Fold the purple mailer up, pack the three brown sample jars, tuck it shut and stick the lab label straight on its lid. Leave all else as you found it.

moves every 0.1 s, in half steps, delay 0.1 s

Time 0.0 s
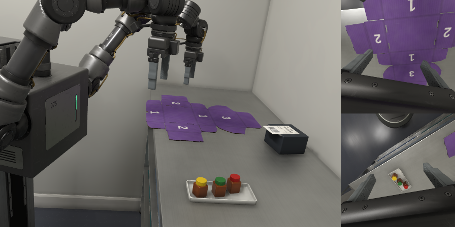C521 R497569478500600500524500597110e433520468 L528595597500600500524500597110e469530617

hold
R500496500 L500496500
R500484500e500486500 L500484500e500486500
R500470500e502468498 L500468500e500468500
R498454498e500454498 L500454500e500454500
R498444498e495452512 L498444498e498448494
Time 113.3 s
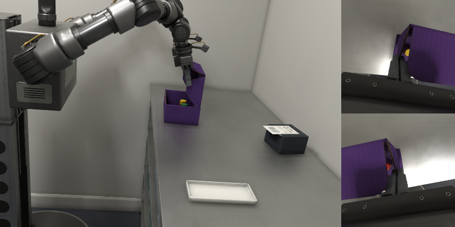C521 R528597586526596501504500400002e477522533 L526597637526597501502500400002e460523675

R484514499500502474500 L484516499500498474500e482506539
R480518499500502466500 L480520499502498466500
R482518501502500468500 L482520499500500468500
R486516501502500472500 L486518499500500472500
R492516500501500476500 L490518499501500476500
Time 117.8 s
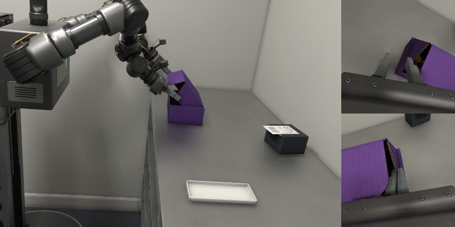C521 R520613586584554502503500400002e467528548 L512604649572568513529488405042e447529691

L508456506470450538507
L510456497470450538500e501452450
L510456493470450536507e507458443
L511458491472452536500e508458435
L511462487472452536508e518472433
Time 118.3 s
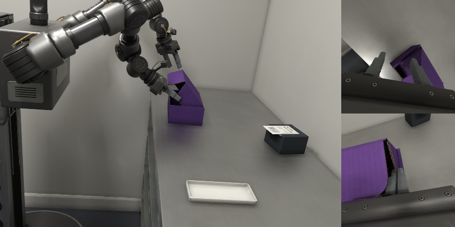C521 R520613586584554502503500400002e467528548 L515593650540590517570482430057e445518682

L513466479470452536500e527484424
L514472469470450536509e535494414
L517480457470452536500e540502399
L519486443472452536506e547516385
L520502427470452534500e555534382
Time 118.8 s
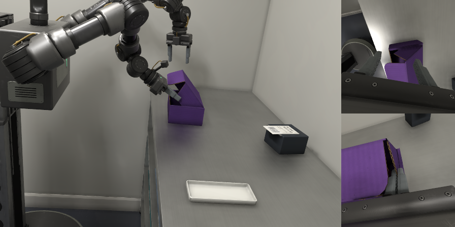C521 R520613586584554502503500400002e467528548 L518586643506600502595495468080e452514662

L521516411472452534500e551550391
L516538407476458530500e545556421
L511552409479468523500
L502560434487480515500
L496554464492490506500
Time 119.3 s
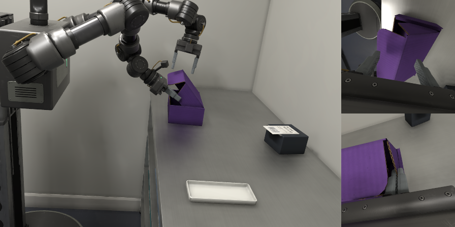C521 R520613586584554503503500400002e467527548 L522594622484597481599516501080e463525639

L495534486
R500500500
hold
hold
L500500500
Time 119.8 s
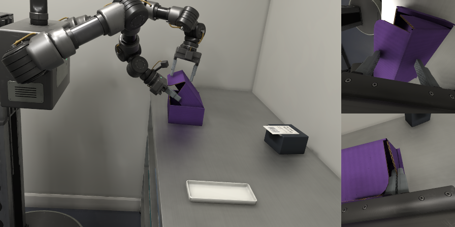C521 R520613586584554503503500400002e467528548 L521599619483596479598518503080e466530641

R500500500500500500511
hold
hold
hold
hold
hold
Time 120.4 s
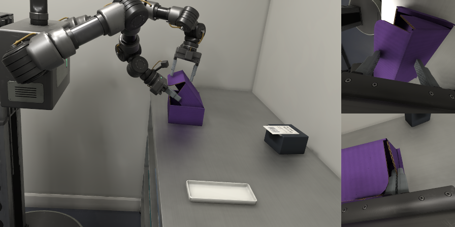C521 R520613586584554502503499400007e467528548 L521600619483596479598518503080e466530641

hold
hold
R498498500
R480490493
R457478487500500500506 L500502500500500500489
R460472462 L496512502501500488500e490490559
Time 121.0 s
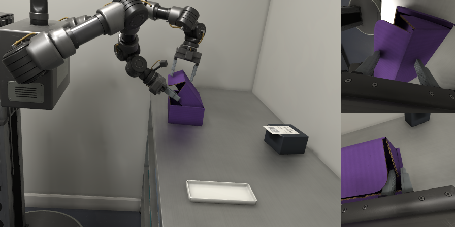C521 R518612585584554503503500400013e467527548 L521600619483596479598518503080e466530641

R484476439 L494520504502500474500
R511480419502502498503 L494520504502500460500
R537484418512502499500 L500520502499502456492
R562486426524502499500e539494375 L504520500499500456490
R589490449538504498500e548516359 L504522498502500460492
